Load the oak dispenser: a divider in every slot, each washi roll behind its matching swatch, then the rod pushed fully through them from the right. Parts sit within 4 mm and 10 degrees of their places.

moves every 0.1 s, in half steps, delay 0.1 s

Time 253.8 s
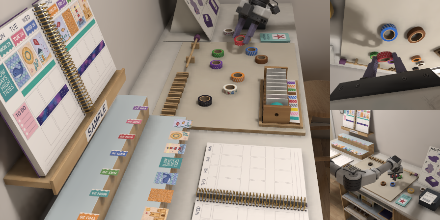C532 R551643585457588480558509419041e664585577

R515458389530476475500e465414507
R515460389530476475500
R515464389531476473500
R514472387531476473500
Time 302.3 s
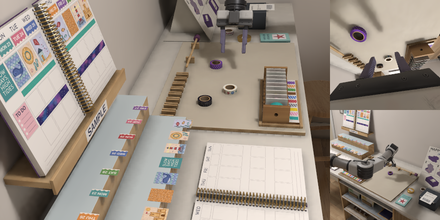C532 R538640556488586450597500477055e636583579

R442544566470500507500
R463536542482500505500
R482522518493500504500
R494510505
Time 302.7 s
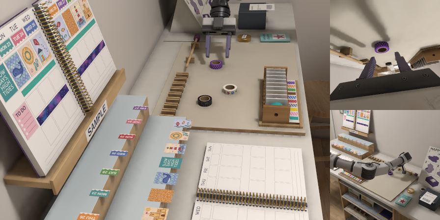C532 R528648567484574435597500477055e622594575

hold
hold
hold
hold
R500508500
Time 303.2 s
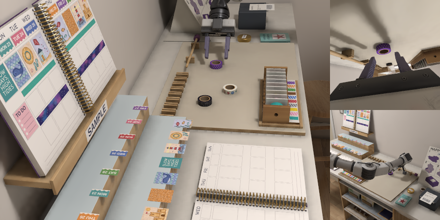C532 R527649568484574435597501477055e621595574

R500516500499502498500
R497526499
R497530499
R499526498
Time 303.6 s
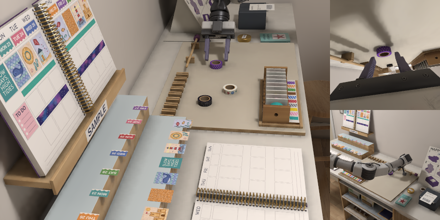C532 R527652568484574435597500476055e620596573

R500516500
hold
hold
hold
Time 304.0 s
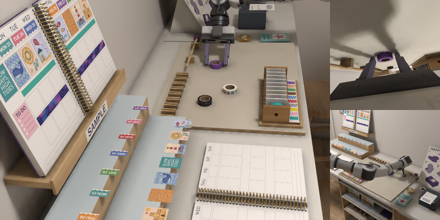C532 R527655568484574435597500476054e619598573

R500502500502500499482
hold
hold
hold
hold
